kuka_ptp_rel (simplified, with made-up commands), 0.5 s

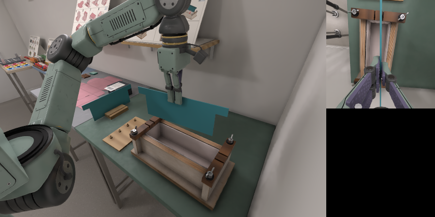R joints -47 120 60 104 51 106 14, 588 -115 254, 0 -1 -100, 100 8 0, 2. Torso joints 619. Base. Camera 252 -349 478, 64 55 -54, 62 -78 -5

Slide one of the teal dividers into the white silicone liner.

PTP_REL {A1 4.90, A2 -2.05, A3 1.28, A4 1.25, A5 2.52, A6 0.23, A7 -0.04}
GRIP(0.4)
